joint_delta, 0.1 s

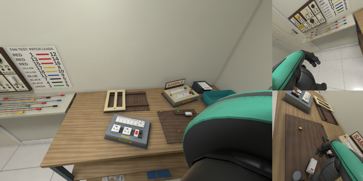R joints 4 102 -85 70 34 52 45, 161 -654 67, 0 2 -100, 93 37 1, 56, tips 15 11 124, 24 82 125, 6 82 125, -10 40 66, -22 39 59. L joints 50 107 -44 102 103 -56 0, 424 520 378, 0 -1 -100, -100 0 0, 55, tips 15 -12 124, 24 -81 126, 6 -82 125, -10 -40 66, -21 -39 60. Torso joints 412. Base. Head -35 37. Camera 93 -51 636, 64 -46 -61, -58 -82 1

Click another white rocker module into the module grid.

R498492502495501495499501t500500500r500500499l500500500 L500500499500500500499501t500501500m500499500r500500500l500500500 B500500500
